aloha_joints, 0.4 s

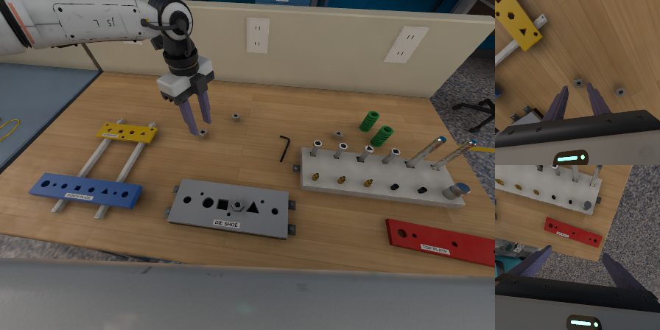R joints 52 127 -38 126 119 -92 10, 220 -463 201, 0 0 -100, 0 -100 0, 128. L joints 102 26 -110 77 -75 78 -74, 541 154 55, -1 0 -100, 85 -52 -1, 46. Torso joints 342. Camera 141 3 449, 56 2 -83, 4 -100 0
[1.785, 0.454, -1.928, 1.352, -1.311, 1.367, -1.286, 0.36, 0.905, 2.211, -0.660, 2.196, 2.077, -1.612, 0.173, 1.00, 0.342]

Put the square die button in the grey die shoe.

[1.771, 0.443, -1.951, 1.335, -1.318, 1.335, -1.301, 0.36, 0.905, 2.211, -0.662, 2.196, 2.076, -1.610, 0.173, 1.00, 0.343]
